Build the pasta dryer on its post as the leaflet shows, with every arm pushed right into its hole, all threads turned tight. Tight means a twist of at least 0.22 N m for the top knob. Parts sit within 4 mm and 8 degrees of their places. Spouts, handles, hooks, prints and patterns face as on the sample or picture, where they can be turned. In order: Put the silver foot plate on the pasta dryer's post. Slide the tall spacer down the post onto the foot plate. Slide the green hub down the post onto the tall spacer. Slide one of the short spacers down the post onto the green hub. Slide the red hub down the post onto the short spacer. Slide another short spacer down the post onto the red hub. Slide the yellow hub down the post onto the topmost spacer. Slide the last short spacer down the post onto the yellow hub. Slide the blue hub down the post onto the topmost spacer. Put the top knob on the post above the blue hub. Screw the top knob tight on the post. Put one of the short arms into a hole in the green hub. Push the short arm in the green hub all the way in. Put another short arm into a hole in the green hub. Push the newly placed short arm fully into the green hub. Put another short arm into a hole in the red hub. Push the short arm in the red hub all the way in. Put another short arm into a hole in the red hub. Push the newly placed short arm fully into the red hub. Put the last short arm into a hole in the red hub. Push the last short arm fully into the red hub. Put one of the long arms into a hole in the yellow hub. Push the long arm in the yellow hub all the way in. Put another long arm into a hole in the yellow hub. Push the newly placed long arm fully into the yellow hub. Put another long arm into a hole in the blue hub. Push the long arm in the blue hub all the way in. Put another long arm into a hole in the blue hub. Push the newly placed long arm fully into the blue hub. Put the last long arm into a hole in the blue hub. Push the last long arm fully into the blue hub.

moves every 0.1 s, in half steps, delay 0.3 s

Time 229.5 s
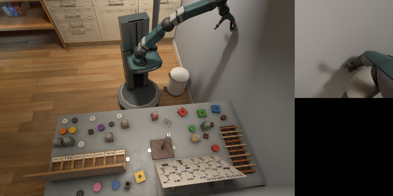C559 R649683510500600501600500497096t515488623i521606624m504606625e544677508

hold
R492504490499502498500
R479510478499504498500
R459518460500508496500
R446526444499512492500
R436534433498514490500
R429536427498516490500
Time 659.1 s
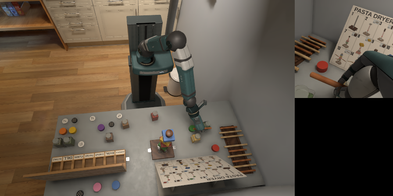C559 R594747338542591501509498400001t515534624i516555625m507545563e539630408

R383500502496530491500
R385500501496530489500
R386502503496530489500
R385500501496532489500
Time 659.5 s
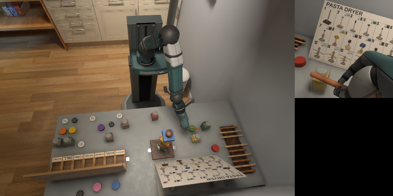C559 R572746339545589494492497400001t515534624i516555625m507545563e529624409

R385500501495532491500
R384500500495532491500
R385502497495532491500
R386502493497532493500
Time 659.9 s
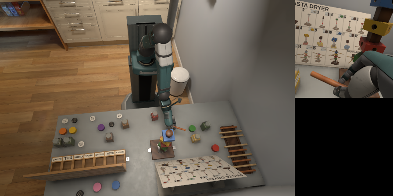C559 R552746339549585482473496404001t516535624i516556625m507545563e520622409

R394502481502530495500
R407498465508522499500
R428498457512514504500
R450498459513508506500
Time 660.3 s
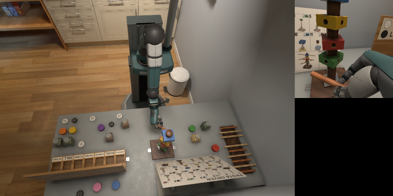C559 R526745338549581467449495414001t516535624i516556625m507545563e510622407

R470498471510504503500
hold
R495500498501500502500
hold
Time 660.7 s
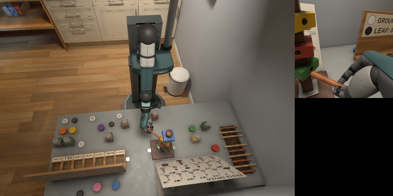C559 R513745332545583466440500420001t516535624i516556625m507545563e504622407

hold
R507502495500498500500
R513504491502498499500
R517504487504498499500
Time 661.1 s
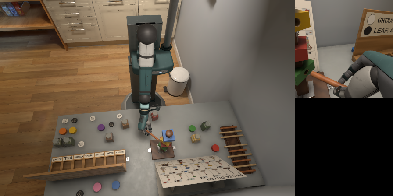C559 R510745329543584468439502421001t516535624i516556625m507545563e504622407

R516500485
R510498492501500497500
hold
R503500497
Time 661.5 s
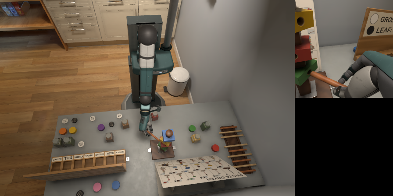C559 R512746328544585470440503420001t516535624i516556625m507545563e504623406

hold
R501500497
R496500501
R492500507500502500500
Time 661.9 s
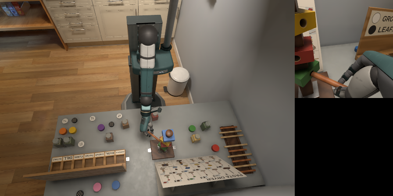C559 R513746327545584471440504420001t514535624i516556625m507545563e505623406

R487500511
R485500512500504500500
hold
hold
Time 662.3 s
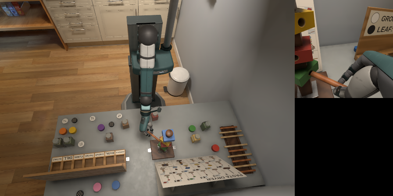C559 R512746328544585470439504421001t516535624i516556625m507545563e504623406

R500500500
hold
hold
R506500498498498501500
R510498494497496503500
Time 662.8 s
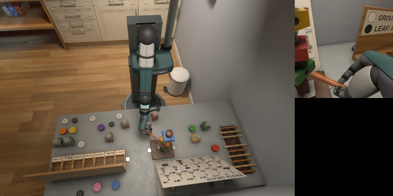C559 R511746329544584470438504421001t516535624i516556625m507545563e504622406

R513498491498496501500
R513500489502498499500
R510500492
hold
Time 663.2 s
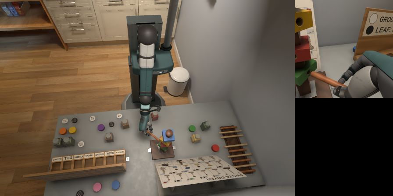C559 R512746328544585469440502420001t516535624i516556625m507545563e504622406

hold
hold
R503500497501500497500
R506500493
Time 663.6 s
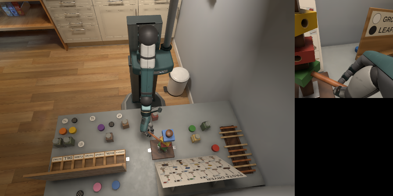C559 R513746327545585471440504420001t516535624i516556625m507545563e505623406

Rt503519493i502485494
hold
hold
R505500496502500499500
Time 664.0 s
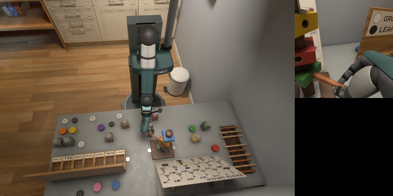C559 R514746326545584471440505420001t516535624i516556625m507545563e505623406

R508500493504500499500
R508500493
hold
hold
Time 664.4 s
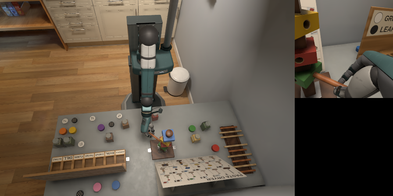C559 R515746326546584472440506420000t515535624i516556625m507545563e505623405

hold
R498500501t502509497i502492497
Rt500499500i500499500
Rt500498500i500502500
Rt500496500i499504500
Rt500496500i499505500
hold
Rt500499500i500504500m500500503
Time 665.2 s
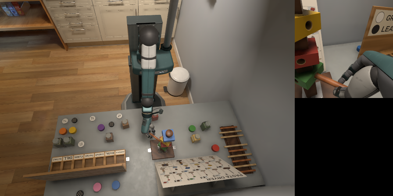C559 R515746325546584472440506420003t515533624i516558626m507545563e506623405

Rm500498507
Rm500499504
Rm500498505
R499498503m500499504
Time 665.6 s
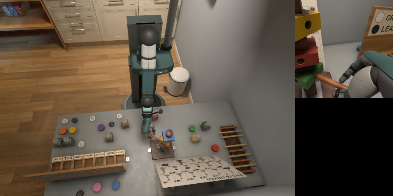C559 R515746325546584472440506420009t515530624i515562626m507545564e506623405

R490488508500502500500t500499500
R479478517500506500500
R463478527499508498500m500501502
R454488537500510500500
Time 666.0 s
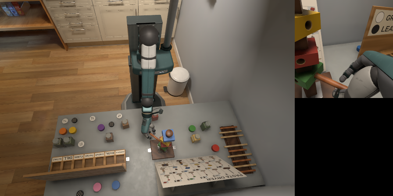C559 R515746325546584472440506420008t515530624i516564625m507542570e506623405

R452500542501510502500
R456506543503508501500m499501501
R473514541508500505500
R490518536514492508500
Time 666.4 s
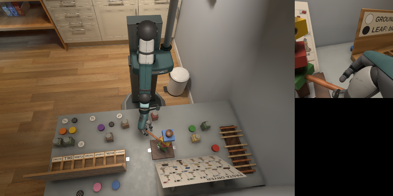C559 R509742330545584470436506423010t515529624i516564625m507543573e503619410

R501518525514490508500
R504514516511492506500
R503508507
R501502504503498501500
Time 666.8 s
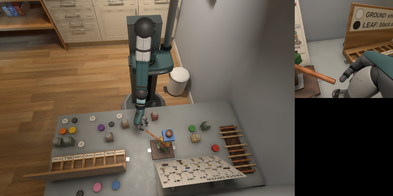C559 R503744339541587474435508424010t515529624i516564625m506544574e501618413

hold
hold
R505496492502500499500
R511492483504500499500
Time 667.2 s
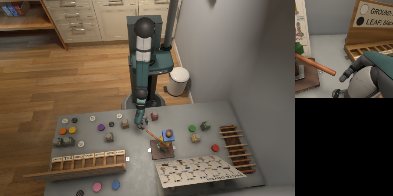C559 R503747341540589479438510422010t515529624i516564625m506544574e501618413

R512492482503500497500
R514494486503500497500
R515496488503500497500
R515498488503500497500
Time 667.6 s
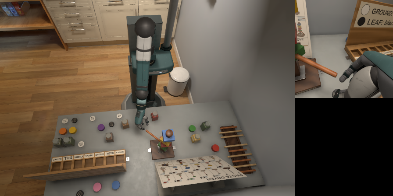C559 R504746340541589481438511422010t515529624i516564625m506544574e501618413

R518498486503500497500
R521498483503498497500
R526498477501498497500i500499500
R531498475501498497500
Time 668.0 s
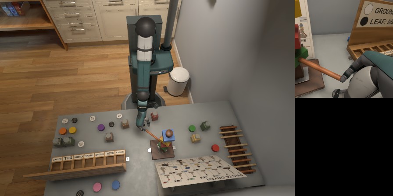C559 R506745338542589483438515423010t515529624i515565625m506544574e502618413

R532500477i501497500
R532500477
Ri501495499
Ri501494499
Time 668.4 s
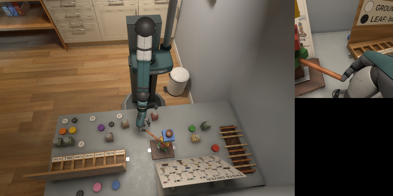C559 R507745338544589485437518424011t515529624i515566626m506544574e503618413

R534500476
R537500475497494499500i502494499
R539500472499496498500i502493499
hold
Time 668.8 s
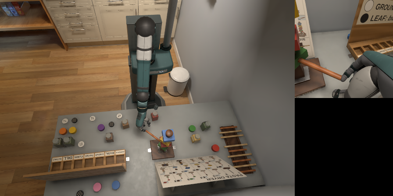C559 R507745337544589486437519425011t515529624i515567625m506544574e503618413

Ri502493499
hold
Ri503492499
hold
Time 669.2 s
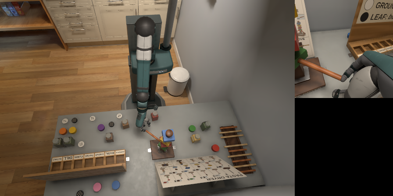C559 R507744337545588487436521426011t515529624i515566625m506544574e503618412

R531500480492494501500i503492499
R522500485491494504500i503492499m499500500
R514502492491494504500
R507500497493496503500
R506500500494496502500
R504500500i502498500
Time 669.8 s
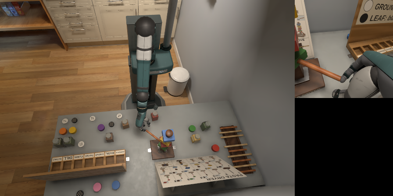C559 R506744337544589485437519425009t515529624i515563625m506544574e502618413

R499502503496498501500i501500500
R496502506496498501500i500501500
R490502512495498504500i500503500
R486500518495500504500i499504501
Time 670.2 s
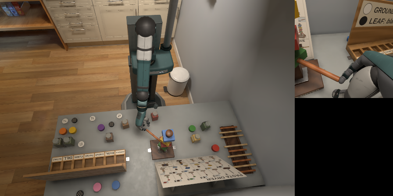C559 R506744338542589483437515424007t515529624i517559625m505544574e502617413

R488500513i499504501
R496500506
Rm501500500
hold
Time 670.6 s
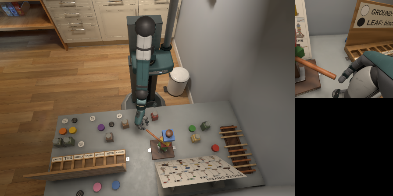C559 R503745340540589480437511423008t515529624i517561625m505544574e501617414

Ri499499499
R491500510500502500500t500501501i499500500
R479498523500506500500t500501500
R463496538500510500500t500501500
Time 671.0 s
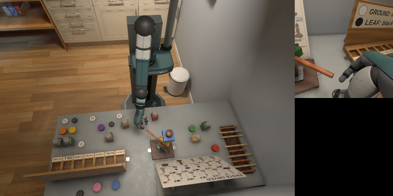C559 R503745341540589480437511423010t515529624i517563626m506544574e501617414

R452496548500512500500
R449498552500514500500
R451498547500514500500
R461498538500512500500
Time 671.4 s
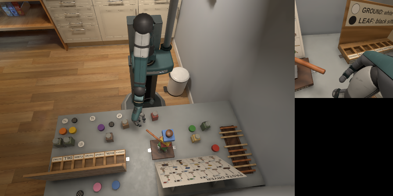C559 R498744346539589478433511426009t515530624i516563626m506544574e500616417

R471498526500508500500
R484500515
hold
R498500501500500500500
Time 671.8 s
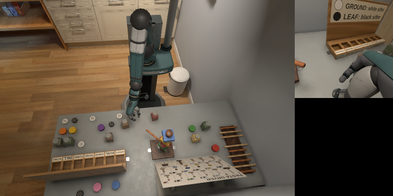C559 R489744355537589474427511433009t515530624i516563626m506544574e496613421

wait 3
B500500501
B500500506
B500500513
B500500521
